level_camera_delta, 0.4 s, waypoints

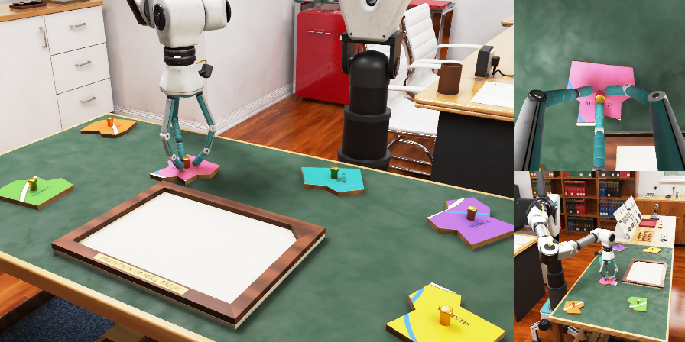R -147 446 1033, 0 100 0, 46 0 -89, 23, tips 0 -18 200, 15 9 200, -16 9 200. Base. Camera 471, 0 41 91, 100 0 0

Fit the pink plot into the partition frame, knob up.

R500503500500500500488t500506500i495497500m505497500
